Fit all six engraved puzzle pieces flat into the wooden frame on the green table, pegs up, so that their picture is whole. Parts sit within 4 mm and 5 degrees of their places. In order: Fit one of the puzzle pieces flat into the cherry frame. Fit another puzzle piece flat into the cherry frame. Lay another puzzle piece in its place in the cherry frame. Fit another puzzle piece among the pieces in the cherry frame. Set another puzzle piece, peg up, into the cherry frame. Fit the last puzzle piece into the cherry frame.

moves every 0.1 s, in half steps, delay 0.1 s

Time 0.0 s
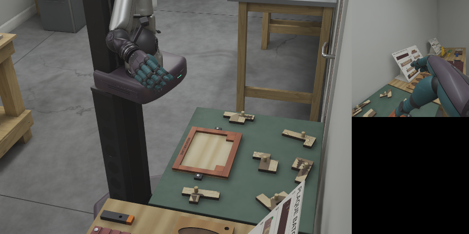C533 R480669560576554465489458410096t515488623i521606624m504606625r487607622l472604602e459594661

hold
B500496500
B498486500
B496473500
B495460500
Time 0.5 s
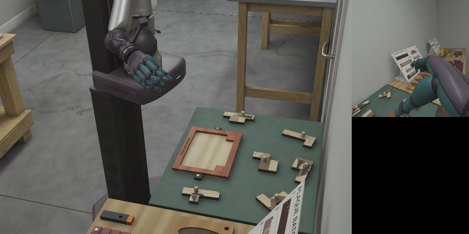C533 R477669556576555465489458410096t515488623i521606624m504606625r487607622l472604602e455594657

B494450500
B493442500
B492438500
B492438500
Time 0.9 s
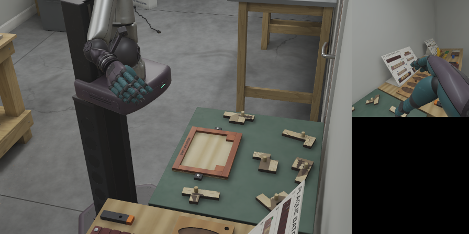C533 R460669538576555465489458410096t515488623i521606624m504606625r487607622l472604602e438594640

B492441499
B493446499
B495455500
B496466500
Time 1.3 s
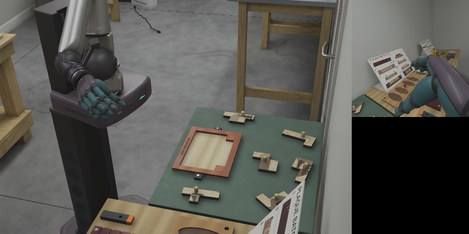C533 R442669519576554465489458410096t515488623i521606624m504606625r487607622l472604602e422594623

B497479500
hold
hold
hold
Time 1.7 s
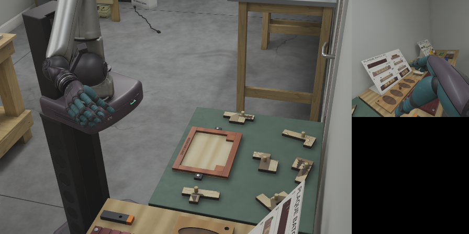C533 R440669518576554465489458410096t515488623i521606624m504606625r487607622l472604602e418594619

hold
R497500497
hold
hold
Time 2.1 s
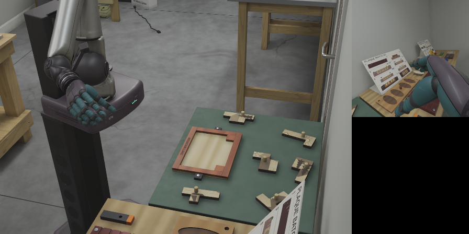C533 R440669517576555465489458410096t515488623i521606624m504606625r487607622l472604602e418594619

hold
Rm500498500
Ri498500500m500481499r500489501l500498501
Ri496500500m500456485r500458494l502476507
Ri495500500m502444462r502436467l506446496
Rm502458456r503448447l507439468
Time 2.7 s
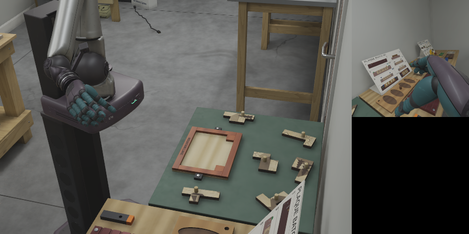C533 R440669517576555465489458410080t515488623i517606624m504562610r488563614l474578609e418594619

Ri498500500m502482468r502476456l504462454
Rl502488463
Rm500499494l500500483
Rm500500496r500501495l501500494
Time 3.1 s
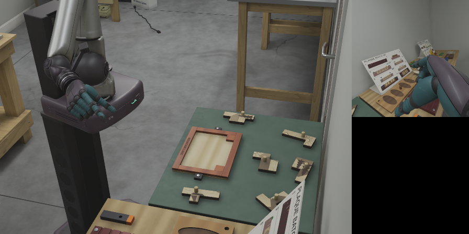C533 R440669517576555465489458410071t515488623i516605624m506544578r490539571l478539563e418594619

Rr500501496
R504504499502498501500
R511508499506494502500
R518516502509488505500
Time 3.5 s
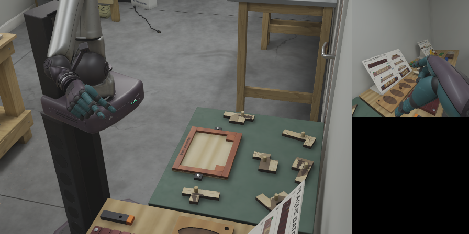C533 R440670518576555467490459409072t515488623i516605624m506544575r490540567l479539559e418594619

R527522503514484507500
R534530505518480510500
R540536505521476513500
R544544509523472519500
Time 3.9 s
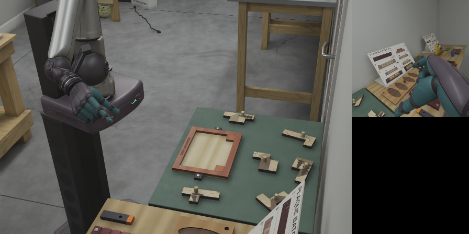C533 R445674519576561478500466406072t515488623i516605624m506544575r490540567l479539559e417593615

R545548511526470522500
R546556514527468526500
R544560513527466532500
R541564510527466539500
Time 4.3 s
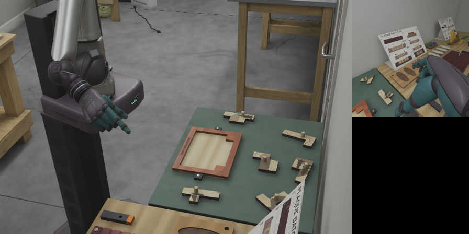C533 R454685522567574506524485404072t515488623i516606624m506544575r490540567l479539559e416592607

R538564507523466544500
R534566501519466549500e512500441
R532564494512466553500e523502440
R532564486506466557500e536506438
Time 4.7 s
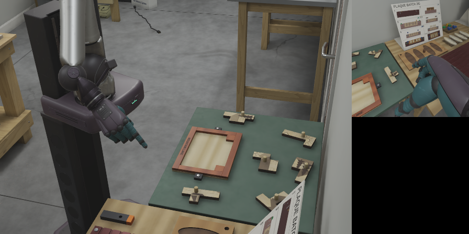C533 R458695524547585525542504409072t515488623i516606624m506544575r490540567l479539559e417592597

R536560474498466561500e546508440
R542548464489468557500e552510448
R552538454479466554500e560512455
R566530449470464549500
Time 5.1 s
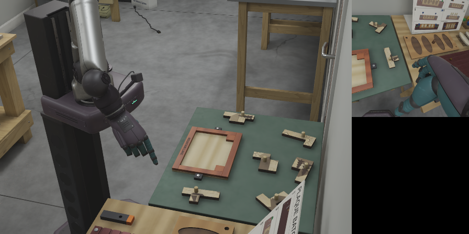C533 R464705519509595530555520419072t515488623i516606624m506544575r490540567l479539559e426594587

R583520444464462545500
R604510445457462538500e577522478
R623500449454458531500e579524487
R643492460452456522500e580526496
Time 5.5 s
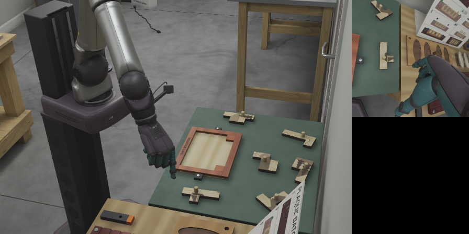C533 R477709508478597508567521429072t515488623i516606624m506544575r490540567l479539559e439597582

R660486477452452515500e582528507
R675482496452450509500e581528515
R683482516454448503500e578530525
R686480536458448498500e574530530
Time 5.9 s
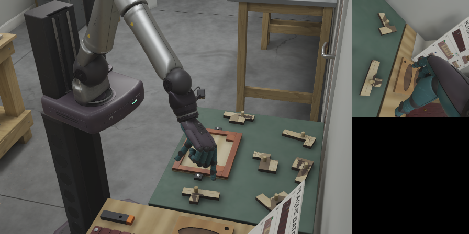C533 R506707503472592473584510446072t515488623i516606624m506544575r490540567l479539559e453602584

R682482556463448496500e570532537
R674482572468448495500e564530541
R661486587472450495500e557530543
R647490595477452494500
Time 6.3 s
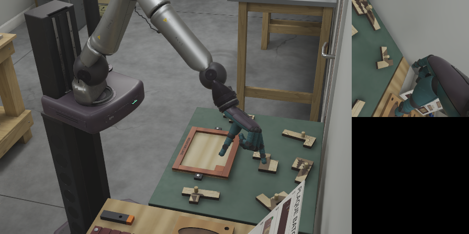C533 R538703511485584447596500473072t515488623i516606624m506544575r490540567l479539559e464607591

R631494600481454494500
R613496596485458495500
R593496591489464496500
R574498580491470497500
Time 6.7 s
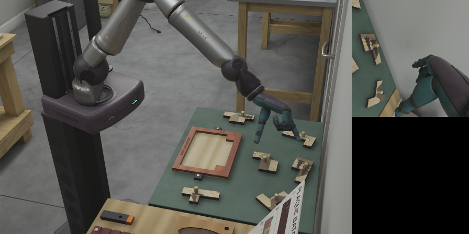C533 R564702529505577436600496503072t515488623i516606624m506544575r490540567l479539559e472612598

R557498568492476497500
R540500550494482498500
R525500532496488499500
R509498516
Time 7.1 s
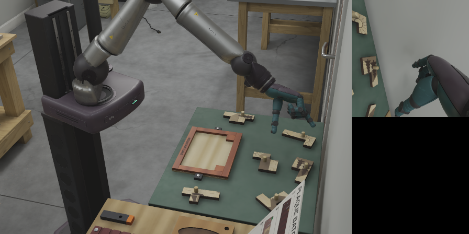C533 R573702539513574434599495515072t515488623i516606624m506544575r490540567l479539559e474614602

hold
R497498501
hold
hold
hold
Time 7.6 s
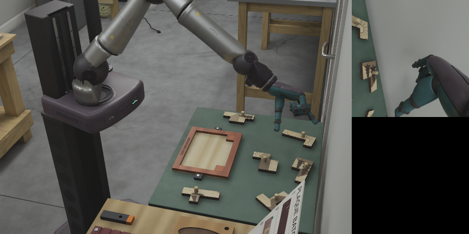C533 R574702540514574434599495516072t515488623i516606624m506544575r490540567l479539559e475614603

hold
R494496500
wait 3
R498502499t500503501i500497501
R501508496501502498500t500512501i500489501
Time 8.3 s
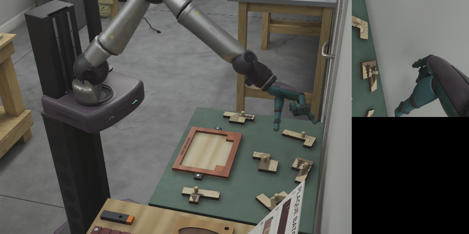C533 R573702540514574434599495516072t515488623i516605624m506544575r490540567l479539559e474614603

R513518494501506498500i500489501
R525530489500512500500t500513500i500487500
R539540484500518500500t500511500i500487500
R545548480500522500500t500513500i500487500
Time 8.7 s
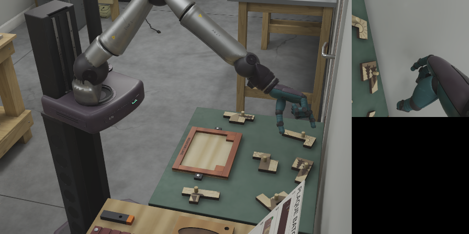C533 R576706539511574434599495511050t515502624i516591625m506544575r490540567l479539559e480620605

R540552482500518500500t500514500i500487500
R530554487500514500500t500512500i500488500
R515554493t500510500i500488500
R505554498t500509500i500491500
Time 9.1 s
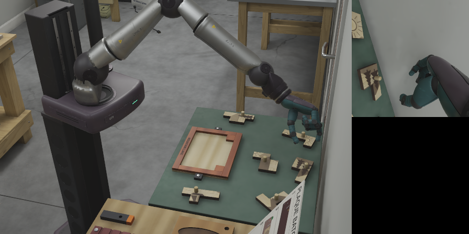C533 R583717536503574433600496500024t515519624i516573625m506544575r490540567l479539559e488630606

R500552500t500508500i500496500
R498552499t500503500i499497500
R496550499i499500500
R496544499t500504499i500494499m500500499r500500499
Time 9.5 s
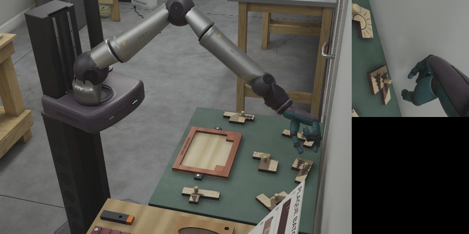C533 R584725536504574433600495500016t515525624i515568625m506544575r490540567l479539559e493638609

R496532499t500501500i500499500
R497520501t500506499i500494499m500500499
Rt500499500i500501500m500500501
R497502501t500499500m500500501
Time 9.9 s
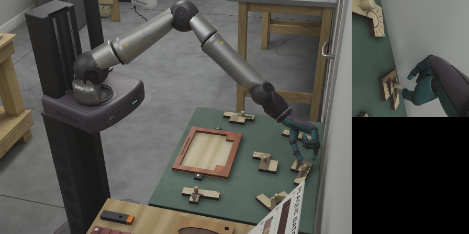C533 R583731536504574433600495500010t515528624i515564625m506544574r490540566l479539559e495642612

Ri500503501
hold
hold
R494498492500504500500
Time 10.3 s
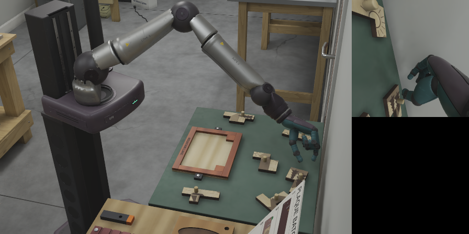C533 R583731536504574433600495500014t515526624i515567626m506544575r490540566l479539559e495642612

R489498483500508500500
R481498468500518500500
R474498457501524498500
R474498453501526498500
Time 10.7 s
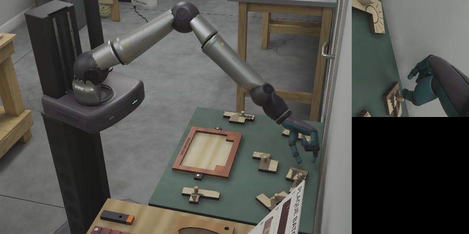C533 R581731531498574433600495491014t515526624i515567626m506544575r490540566l479539559e495643611

R476498458498524499500
R484498471500518500500
R491498484
R494498494
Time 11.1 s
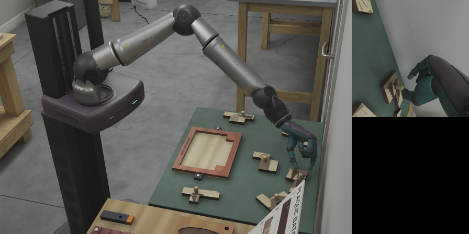C533 R578731526491574434598495480014t515526624i515567626m506544575r490540566l479539559e496645609

hold
hold
hold
R496500494
R492502491
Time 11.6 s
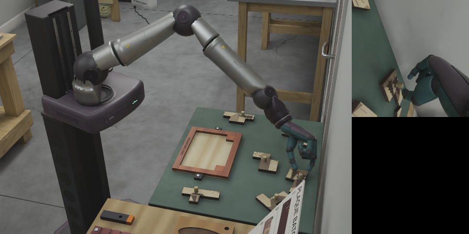C533 R578731525490574434598495480014t515526624i515567626m506544575r490540566l479539559e496645609

R491506489
R492510491
R494516494
R495522496
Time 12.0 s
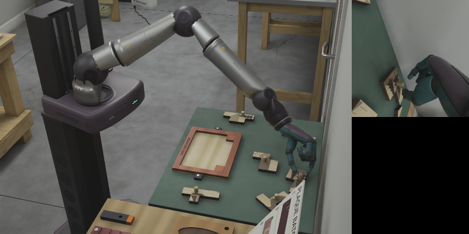C533 R577733524490574434598495480014t515526624i515567626m506544575r490540566l479539559e497646609

R496520499
R497514501
R497506501
hold
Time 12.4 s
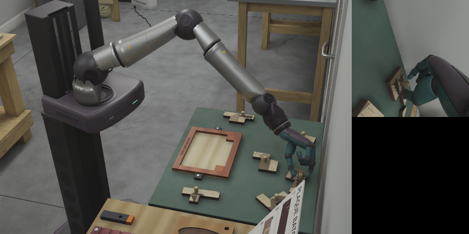C533 R577736524490574434598495480014t515526624i515567626m506544575r490540566l479539559e497648609

hold
hold
Rt500505500i500494499
hold
Ri500494500
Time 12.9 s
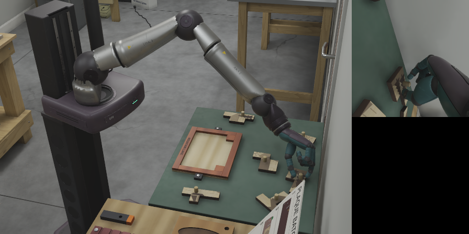C533 R576736524490574434598495480010t515528624i516564625m506544575r490540566l479539559e498649610

Rt500504500i500496500
Ri500496500
Rt500503500i501495500
Rt500504500
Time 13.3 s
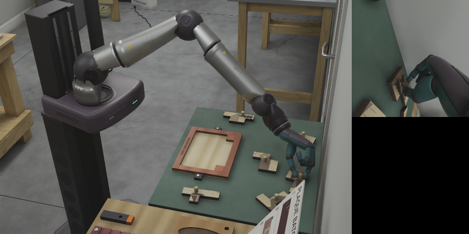C533 R576736524490574434598495480003t515533624i516558626m506544575r490540566l479539559e498649610

Rt500502500i500501500
Rt500503499i500496498m500500499
Rt500505498i500494498m500500497r500500497l500500498
Ri501493498
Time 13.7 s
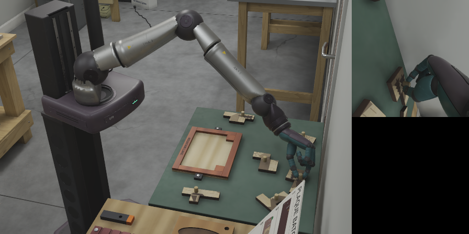C533 R576736524490574434598495480001t515534624i516557625m506544574r490540565l479539559e498649610

R498492499m500500497r500500497l501500497
R498486499m500500497r500500497
R498476499t501506499m500500497l501501498
R496470499m500500497r500501497l500501498
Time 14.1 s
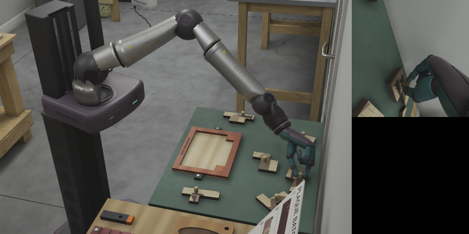C533 R577734524490574434598495480001t515534624i516557625m506544569r490540561l479539555e497647609

R496468499
R496472499m500500497l500501499
R497482501
hold
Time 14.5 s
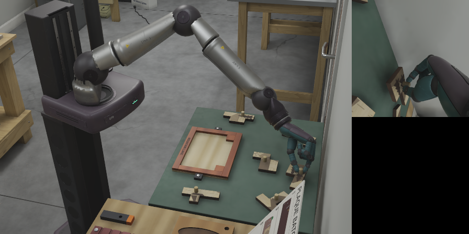C533 R576730524490574434598495480001t516534624i516557625m506544566r490541560l479541554e496644608

hold
hold
R492488504500496500500
R484476509500492500500
R471462522500482500500
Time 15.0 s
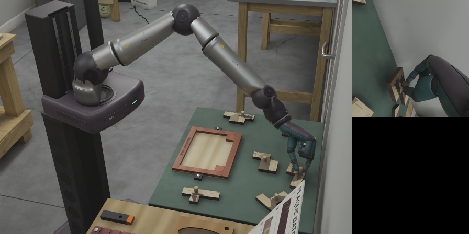C533 R576729524491574434598495482001t516534624i516557625m506544566r490541560l479541554e495642609

R459454534500474500500
R445462544500464500500
R436476552500458500500
R431490554500456500500e470468551
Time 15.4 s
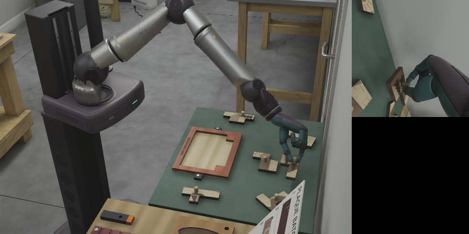C533 R568722531504574433600495501001t516534624i516557625m506544566r490541560l479541554e488632615

R428496556500454500500e472474543
R428498556499454502500e474476531
R429500554501454503500e473472516
R431500554501454503500
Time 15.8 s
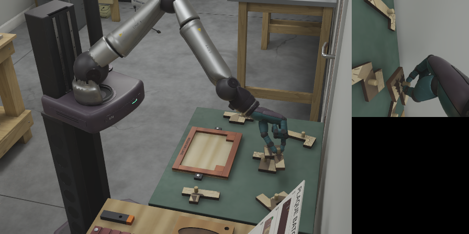C533 R559722540520574436597495525001t516534624i516557625m506544566r490541560l479541554e483627622

R431500553502454501500
R431500554502454501500
R431500553502454501500
R431500553500452500500
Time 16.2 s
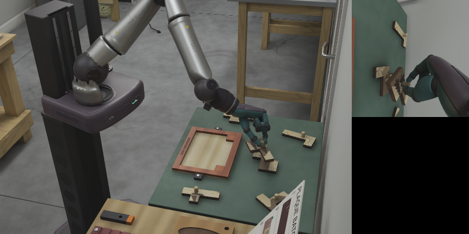C533 R548722550537574444586496550001t516534624i516557625m506544566r490541560l479541554e479622621

R432500551500452500500e488482485
R432498551500452500500
R432500551501454503500
R432500551501454503500
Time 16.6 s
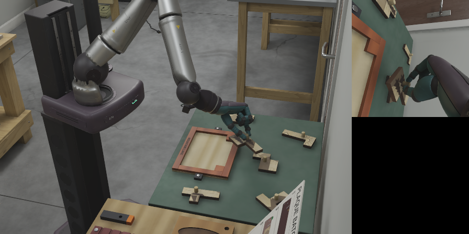C533 R537722560551574456568496573001t516534624i516557625m506544566r490541560l479541554e477619619

R433500549499454502500
R433500549500452500500e497492484
R434500549500452500500e501496485
R434500549499452502500e502498488
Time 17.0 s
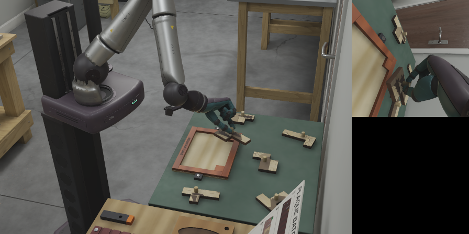C533 R526722570561574472546497589001t516534624i516557625m506544566r490541560l479541554e475617616

R434504549499454502500e502500488
R435512548501454503500e511508487
R440524545500456500500
R449534538500462500500
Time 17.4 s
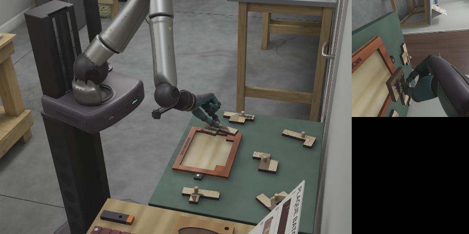C533 R515723579566574489520497598001t516534624i516557625m506544566r490541560l479541554e476617614

R461540529500472500500t500506498i500496499r500501499l500500499
R475534517501482503500
R486526510
R492514504500496500500
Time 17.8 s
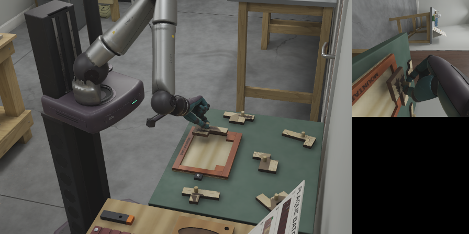C533 R509729585567575500504497600001t516535624i516558626m506544566r490542559l478541553e481622612

hold
hold
hold
R499498497502494501500
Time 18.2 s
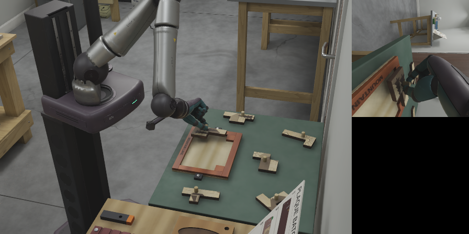C533 R508730585567575500503497600001t516535624i516558626m506544566r490542559l478541553e482622612

R500498494504490501500
R498500493506488502500
R498502495
R497506497
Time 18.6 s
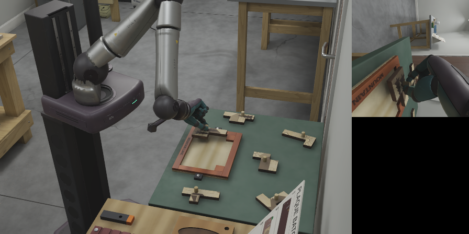C533 R509731585566575506497494600001t516535624i516558626m506544566r490542559l478541553e483624609

R498510499502498501500
R498512499
R498512499
R498512499
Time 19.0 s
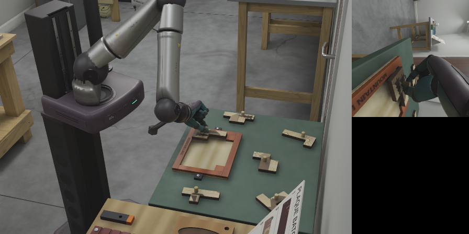C533 R509733585565575507496494600001t516535624i516558626m506544566r490542559l478541553e485626608

R498512499
R497508501i501494498
R497504503
R495502502499502497500
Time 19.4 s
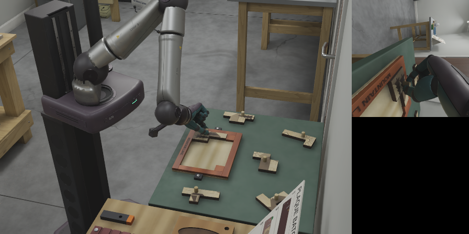C533 R509735585565575507496494600001t515535624i516557625m506544566r490542559l478541553e486627608

R495500502
hold
R497498501500500500500
hold
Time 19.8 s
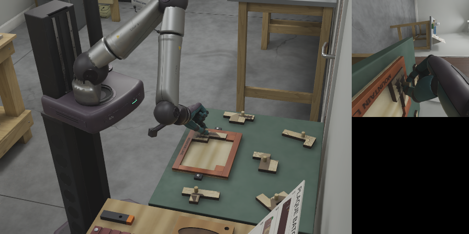C533 R509735585566575506497494600001t515534624i516557625m506544566r490542559l478541553e486627608

Rt501504499i501496499
Rt500501500i500499500
Rt500499500i500501500
Rt500497500i499503500
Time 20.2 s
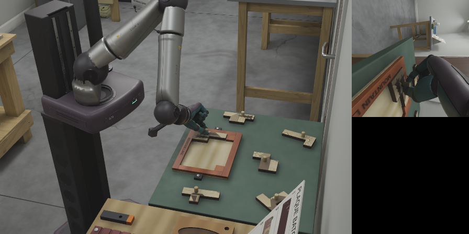C533 R509735585566575506497494600002t515533624i516558626m506544566r490542559l478541553e486627608

R498500499t500495500i499505500
Rt500492500i499509500m500499503r500499503l500499502
Rt500496500m500499505r500498503l501498503
Rt500498500m500500505r500498504l501498503
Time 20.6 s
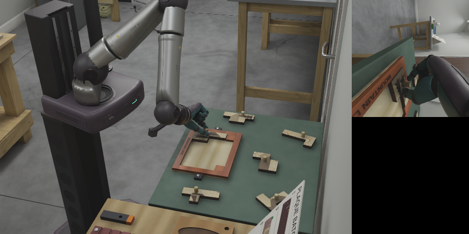C533 R509735585566575506497494600012t515527624i515565625m506543569r490541561l479539555e486627608

Rm500500505r500499503l501499503
Rm500500502l500500502
R498496499m500500502r500500502
R507488498i500499500r500500502l500500501
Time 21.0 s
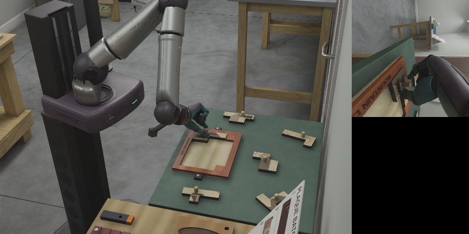C533 R509735585566575506497494600013t515527624i515567626m506543573r490540564l479539558e486627608

R520478496500504500500l500500501e488488515
R544462494500508500500m500500501l500500501e480478523
R568450494500510500500l500501501e472472526
R594452492500514500500e476476526
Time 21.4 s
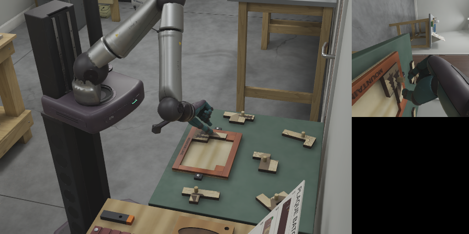C533 R517728584566575504501494600013t515527624i515567626m507543574r490540566l479539559e483624611

R610464489501516498500e488490521
R620480488499518497500e503506516
R622490489499520497500e513518513
R624496490499520497500e520524511
